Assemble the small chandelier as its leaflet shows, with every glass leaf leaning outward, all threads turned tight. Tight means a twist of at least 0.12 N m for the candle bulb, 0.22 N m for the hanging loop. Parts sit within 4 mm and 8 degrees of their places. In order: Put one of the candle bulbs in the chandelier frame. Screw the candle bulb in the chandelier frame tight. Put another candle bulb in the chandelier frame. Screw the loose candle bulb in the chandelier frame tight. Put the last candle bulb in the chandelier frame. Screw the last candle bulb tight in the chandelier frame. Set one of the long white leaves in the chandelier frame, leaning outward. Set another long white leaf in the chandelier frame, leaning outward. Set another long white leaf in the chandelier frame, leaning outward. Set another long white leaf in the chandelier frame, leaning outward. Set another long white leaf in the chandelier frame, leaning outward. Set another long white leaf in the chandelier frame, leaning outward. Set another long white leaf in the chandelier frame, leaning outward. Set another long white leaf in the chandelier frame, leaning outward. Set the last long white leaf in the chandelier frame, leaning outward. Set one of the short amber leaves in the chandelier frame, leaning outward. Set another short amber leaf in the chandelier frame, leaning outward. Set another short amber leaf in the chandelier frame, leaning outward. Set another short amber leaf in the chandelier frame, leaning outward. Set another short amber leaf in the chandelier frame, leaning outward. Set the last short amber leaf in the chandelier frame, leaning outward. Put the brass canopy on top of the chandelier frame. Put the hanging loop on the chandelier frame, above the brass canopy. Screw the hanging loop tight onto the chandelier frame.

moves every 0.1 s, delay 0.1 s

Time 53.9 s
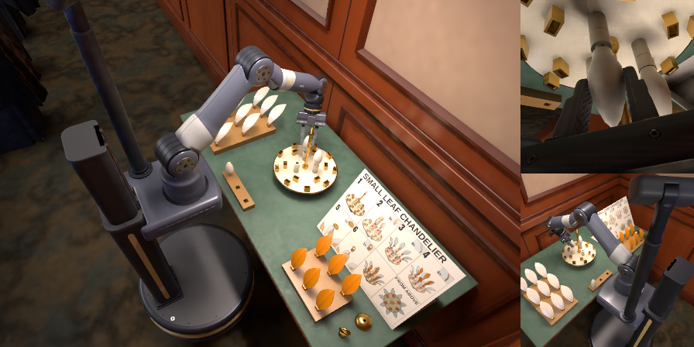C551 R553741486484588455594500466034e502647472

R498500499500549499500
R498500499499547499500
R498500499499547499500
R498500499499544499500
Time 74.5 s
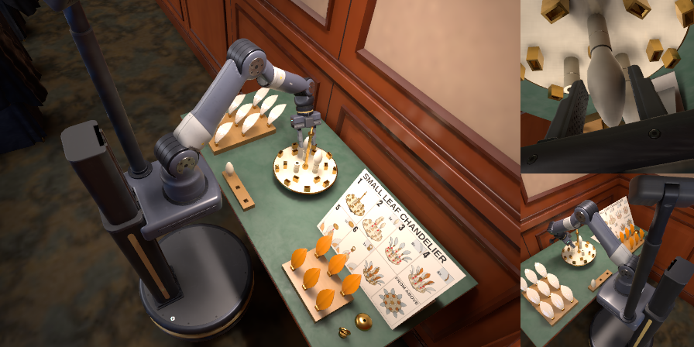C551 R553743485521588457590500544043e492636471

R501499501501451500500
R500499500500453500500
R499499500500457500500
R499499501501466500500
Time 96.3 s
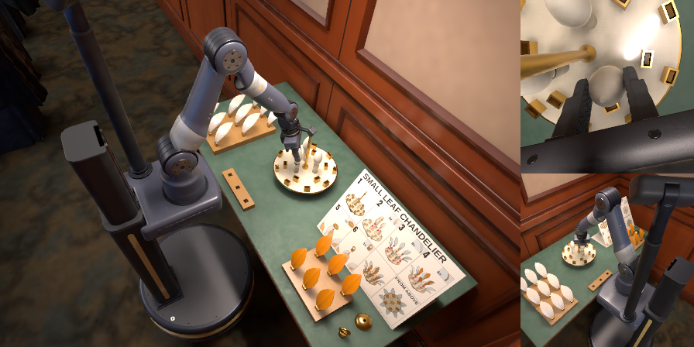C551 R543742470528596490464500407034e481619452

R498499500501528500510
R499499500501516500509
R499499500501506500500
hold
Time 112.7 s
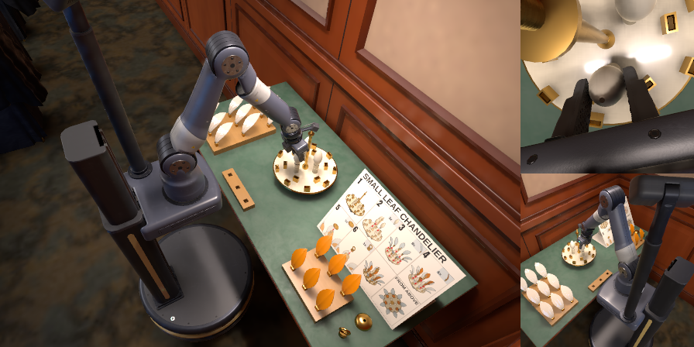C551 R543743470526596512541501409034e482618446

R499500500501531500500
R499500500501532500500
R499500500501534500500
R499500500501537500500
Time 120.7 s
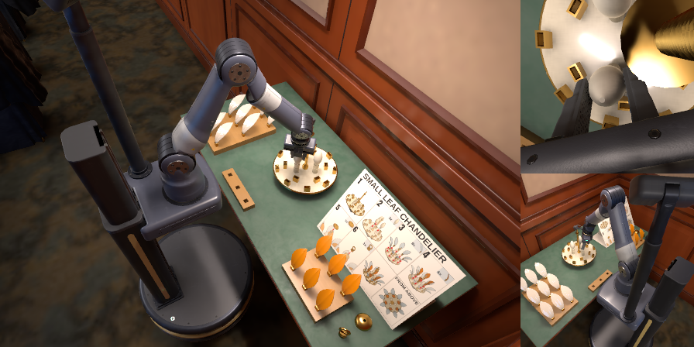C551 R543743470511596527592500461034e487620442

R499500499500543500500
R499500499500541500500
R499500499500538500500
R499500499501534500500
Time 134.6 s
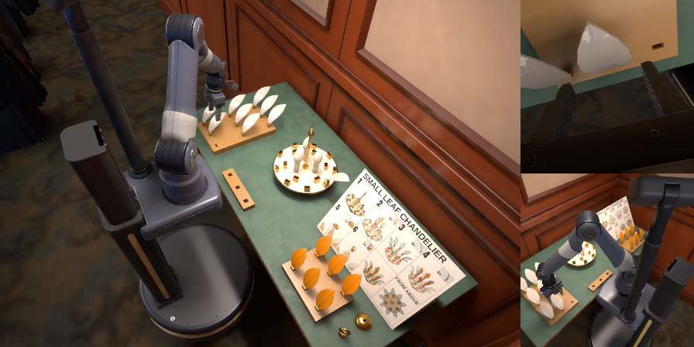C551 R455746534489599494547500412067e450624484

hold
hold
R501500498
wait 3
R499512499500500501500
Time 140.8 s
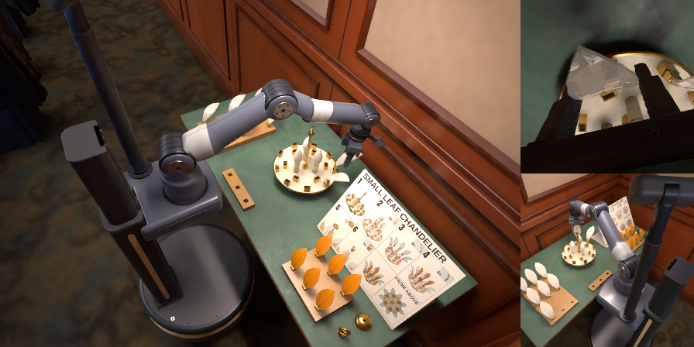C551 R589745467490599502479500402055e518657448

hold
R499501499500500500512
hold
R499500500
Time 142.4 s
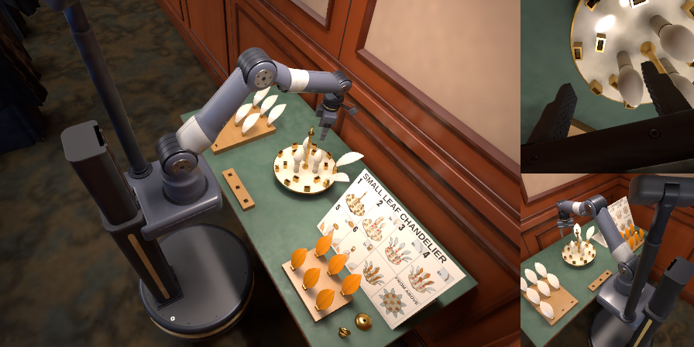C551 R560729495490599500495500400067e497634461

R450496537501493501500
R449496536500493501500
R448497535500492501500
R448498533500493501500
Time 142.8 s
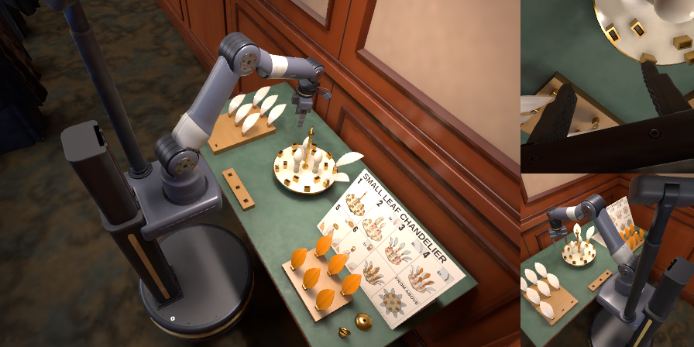C551 R538727511489599499507500400067e485628467

R447499532501493500500
R447500530501492500500
R446500528500492501500
R445500527500493501500
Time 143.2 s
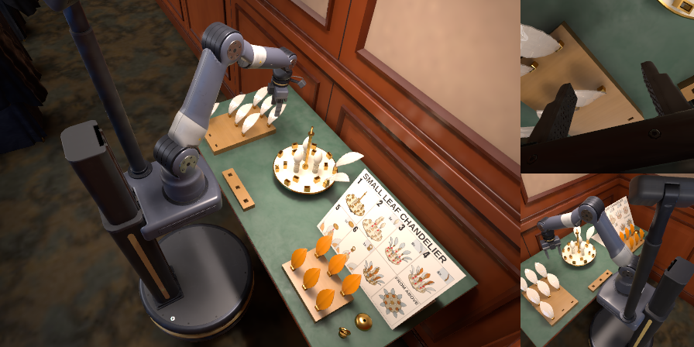C551 R515728525489599498518500402067e474624473

R444501525500493501500
R443503524500493501500
R443503523501493501500
R443503521501493501500
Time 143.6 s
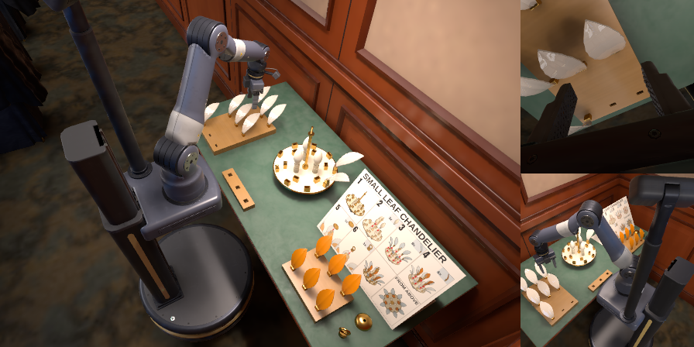C551 R490729537488599496529500404067e463623478

R443504520500493500500
R441505519500492500500
R441506517500492501500
R446511514500494501500
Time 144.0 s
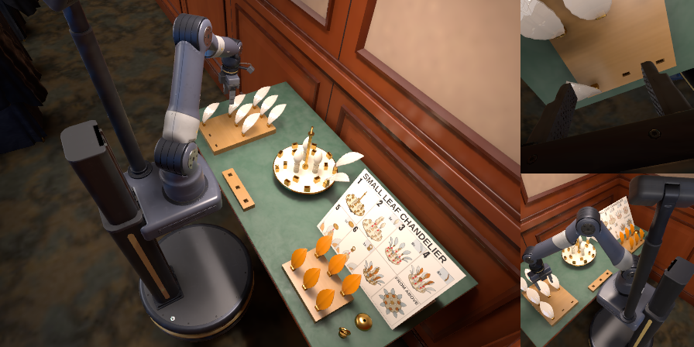C551 R464731546489599494540499408067e451624484

R454521512501495501500
R467528508501496501500
R483531503
R494524500
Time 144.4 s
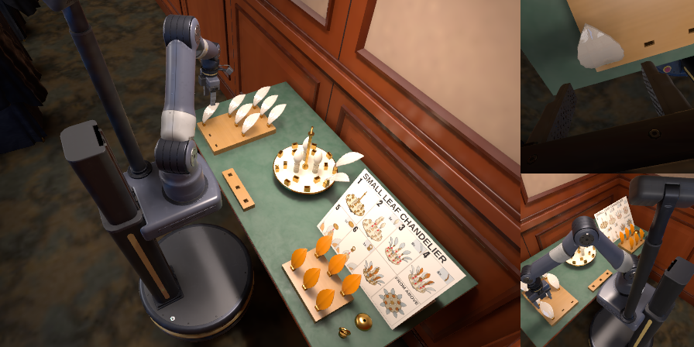C551 R446741551489599494546500411067e446629491

R499511499
hold
hold
hold
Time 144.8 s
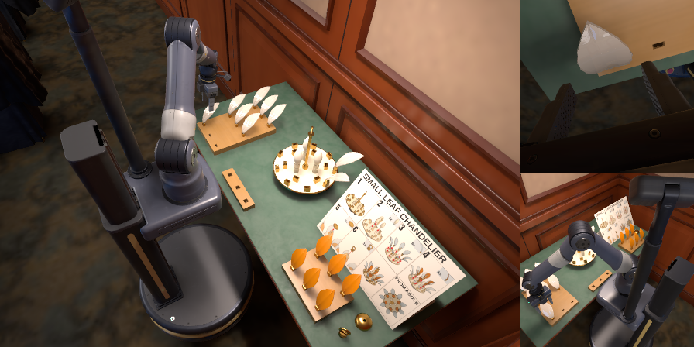C551 R446746551488599494546500411067e446631492

hold
R501499499
hold
R501499498
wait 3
R499512499
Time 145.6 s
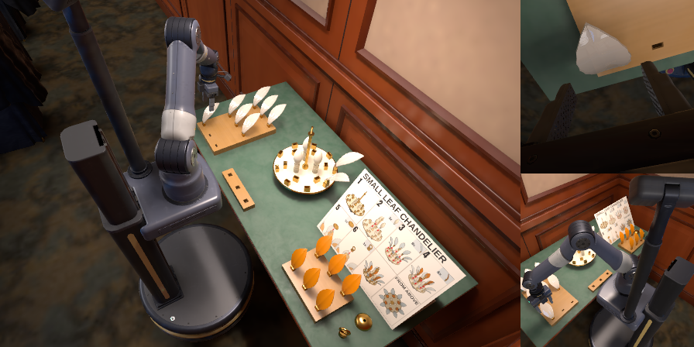C551 R446746550488599494546500411067e446630492

R499525498500499501500
R498529498
R499525498500500500463
R499515498
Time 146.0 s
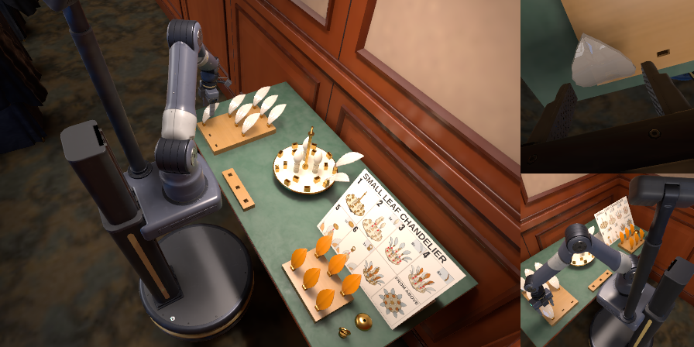C551 R445756550487599494547500412067e446636498

hold
hold
hold
hold
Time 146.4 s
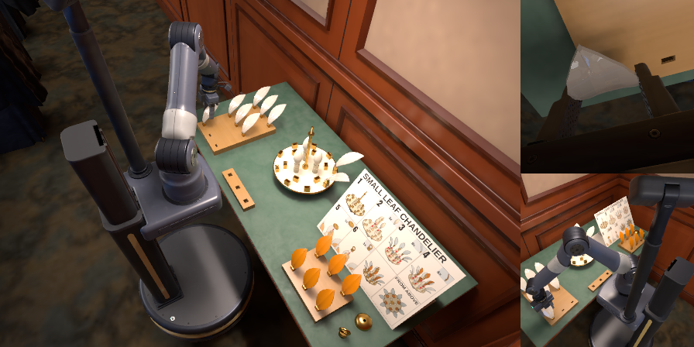C551 R445758550488599494546500411055e446637498

R500497499
R500485500
R500472499
R501463498500501500500
R505462494500503500500
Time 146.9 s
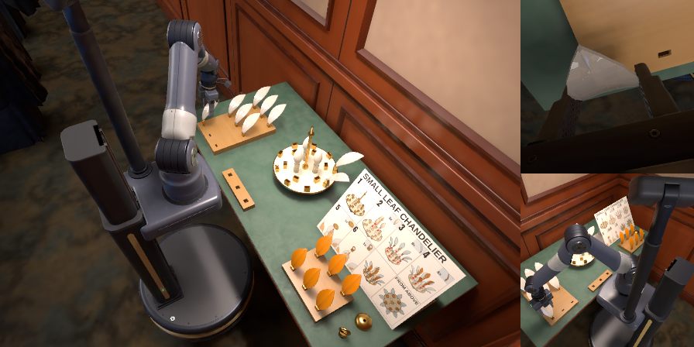C551 R445750550488599494546500411055e446631493

R516469482500509500500
R528479469500516500500
R536488460500520500500
R540493456500523500500
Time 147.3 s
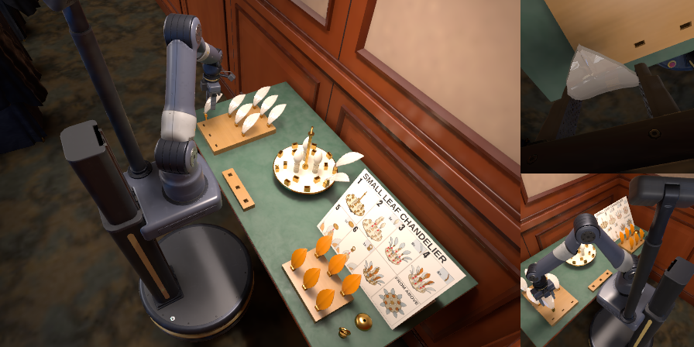C551 R454739541487599497530501405055e450622481

R542495454499524499500
R542496454499524499500
R543496454499525499500
R543496454500525499500
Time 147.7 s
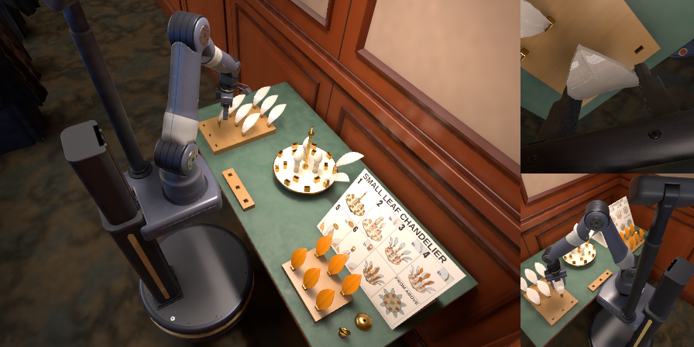C551 R473737521486599501494500400055e458616468

R542495454500524499500
R542495454499524499500
R543496453499524499500
R543496454499524499500
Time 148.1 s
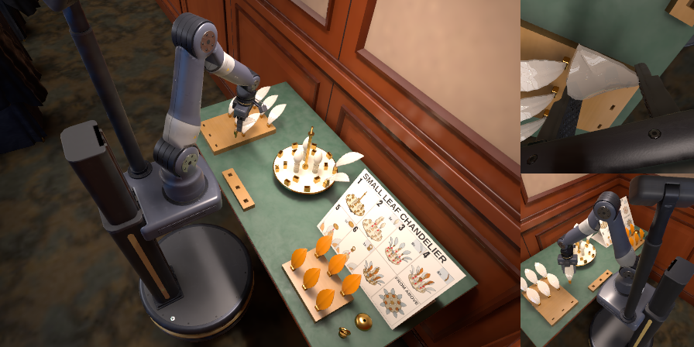C551 R491735501488599506458500409055e463612455

R543496454499524499500
R544496454499524499500
R544496454499524499500
R544496454499524499500
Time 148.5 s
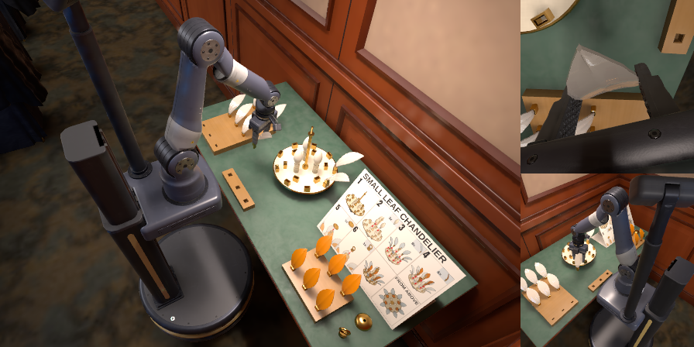C551 R510734481491599509428500431055e468612446

R544496453499525500500
R544496453499525500500
R544496454499524499500
R544496454499524499500
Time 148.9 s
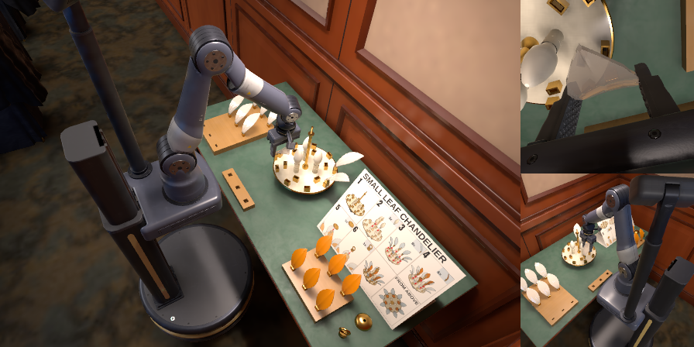C551 R529732461495599511408500462055e476614438

R544496453499525499500
R542497455499523500500
R533504465499518500500
R522511477499512499500
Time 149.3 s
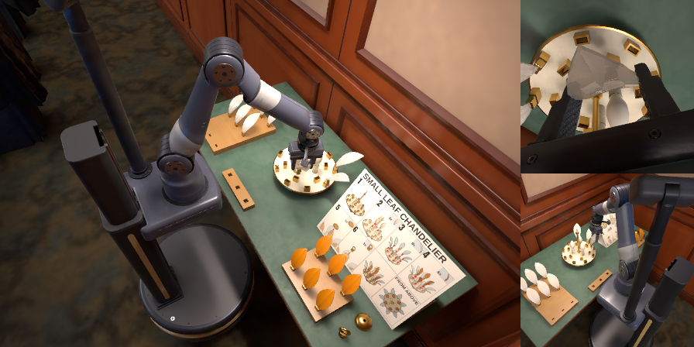C551 R547731442499599512400499496055e485618431

R511509489499506499500
hold
R500499500
hold
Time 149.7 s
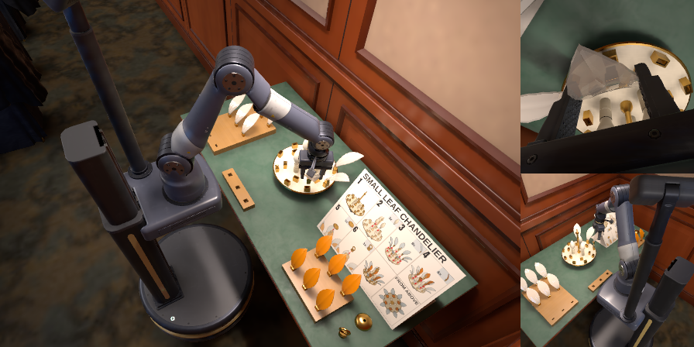C551 R551734438500599511400500504055e488620430

hold
hold
hold
R499500501
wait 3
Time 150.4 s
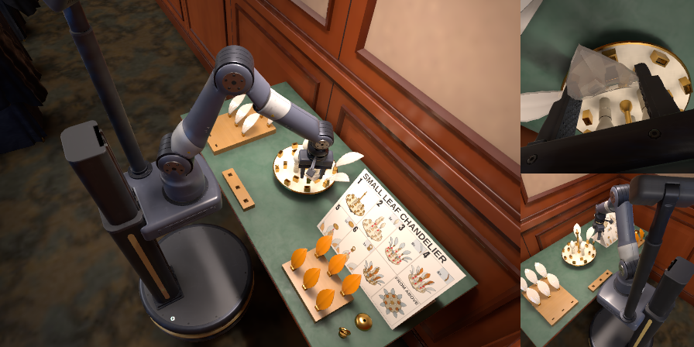C551 R551734438500599511400500504055e488620430

R499508499
R499517499
R500519499501500500500
R500516500
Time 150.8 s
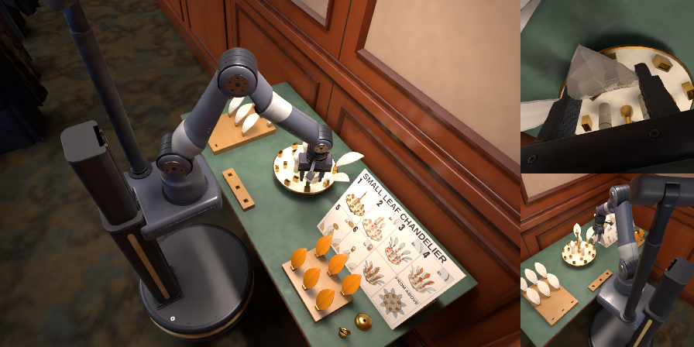C551 R551740438500599511400500504055e491622430

R499515500
R499514500
R499508500
hold
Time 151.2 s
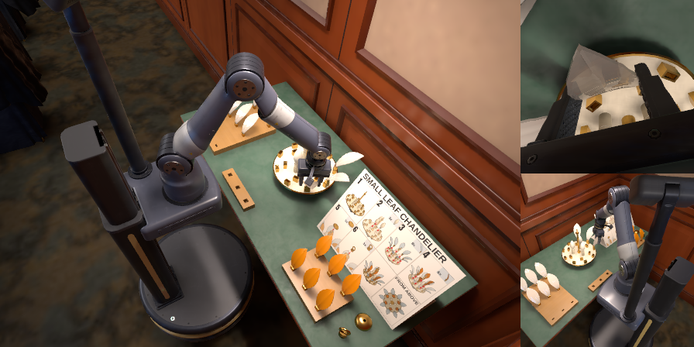C551 R551745438500599511400500504055e494625430

R499501500
hold
R499501500500500500512
hold
hold
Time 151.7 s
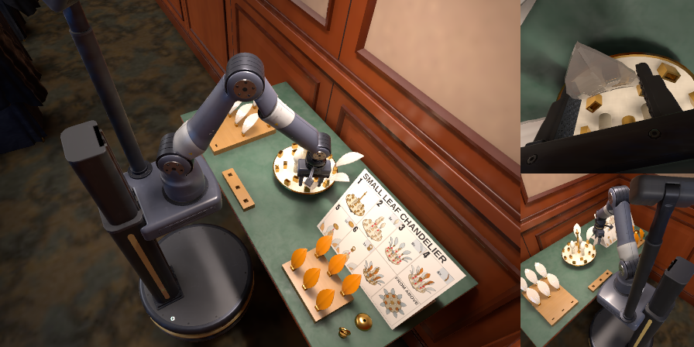C551 R551745438500599511400500504067e494625430

hold
R500497499
R500485498
R498473498500499500500
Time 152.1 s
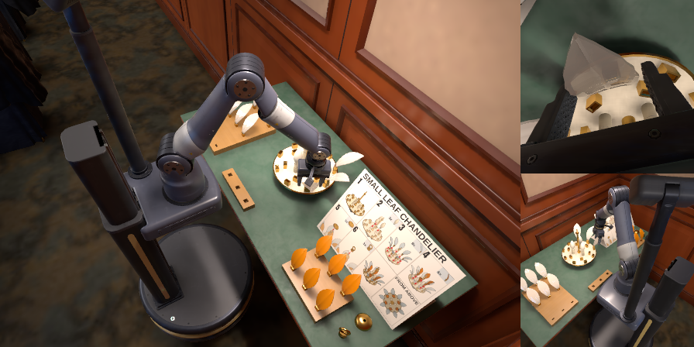C551 R551743438500599511400500504067e493624430

R490468506500493500500
R482469517500486500500
R471478531500478500500
R464490542500471501500
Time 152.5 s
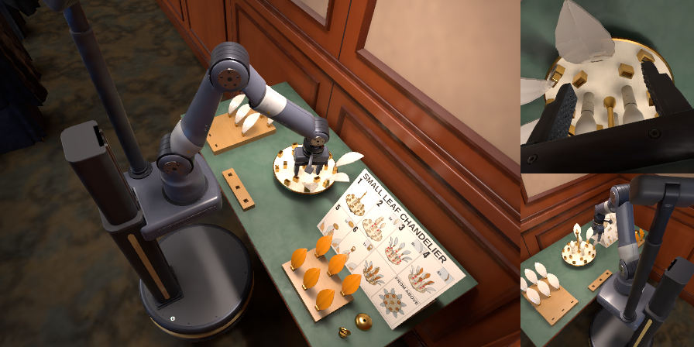C551 R544731445499599511401500484067e482617433

R462496547501468501500
R463497548501468500500
R464499549501468500500
R465500550501468501500
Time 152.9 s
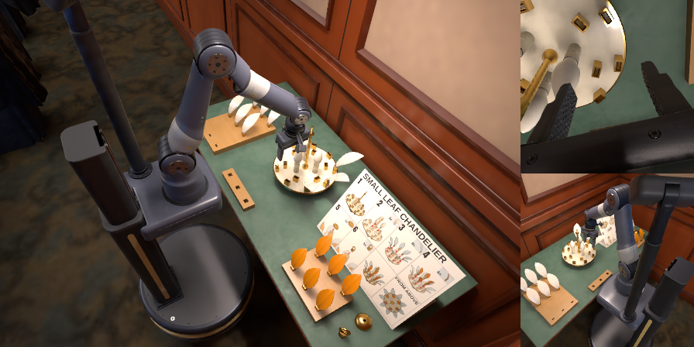C551 R528730466493599509420500440067e474613441

R466502551501468501500
R467503552501467501500
R469504552501468501500
R472506552501468501500
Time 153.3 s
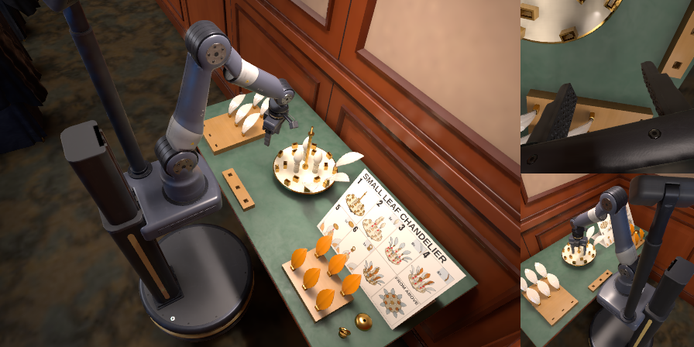C551 R513731488489599505458500409067e470614451

R473508553501468501500
R474508553501469501500
R475509554501468501500
R477511554501468501500
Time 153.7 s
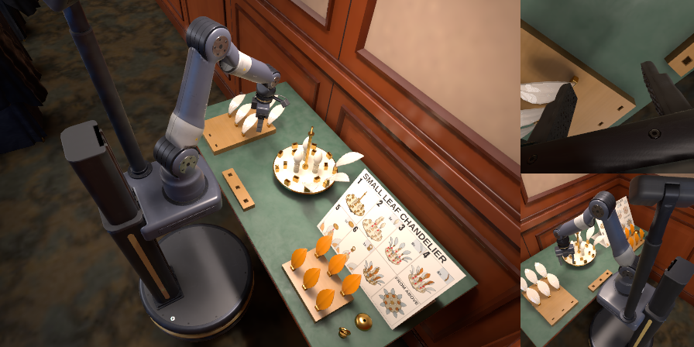C551 R502734511487599499505500400067e469618465

R479513555501469500500
R482515550501472500500
R487521534500481501500
R493525516500490501500
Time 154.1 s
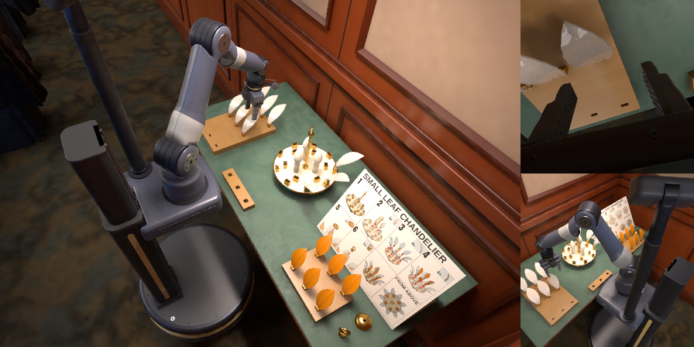C551 R494741532488599493544499410067e469628481

R497516504
R499505501
R500500499
hold
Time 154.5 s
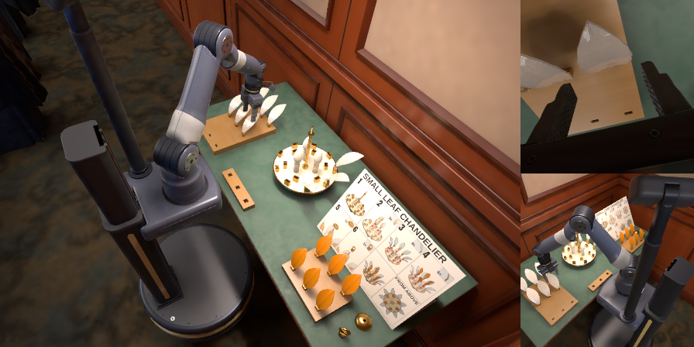C551 R493746533488599493546500411067e470630484

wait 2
R500499498
hold
R501499498
hold
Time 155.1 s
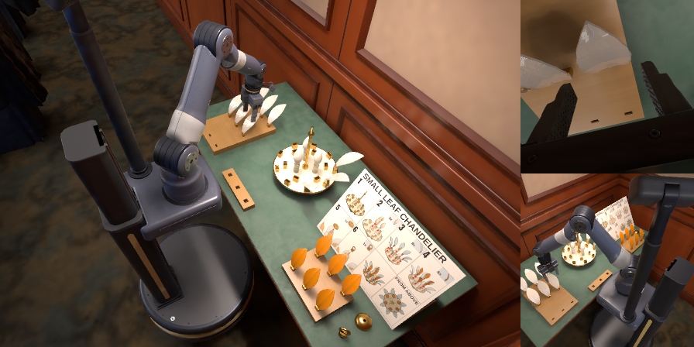C551 R493746533488599493546500411067e470630484

hold
hold
R499512499
R498525498501500499500
R498529498
